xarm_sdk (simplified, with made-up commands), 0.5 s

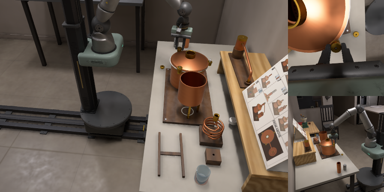R 522 -104 886, 0 1 -100, -99 16 0, 26. Base. Camera 431 -1342 1596, -7 74 -67, 99 10 1
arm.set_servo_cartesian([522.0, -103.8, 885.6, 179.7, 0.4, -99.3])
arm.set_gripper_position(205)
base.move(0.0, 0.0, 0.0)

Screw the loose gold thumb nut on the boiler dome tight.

arm.set_servo_cartesian([522.4, -106.1, 885.5, 179.8, -0.3, -142.0])
arm.set_gripper_position(158)
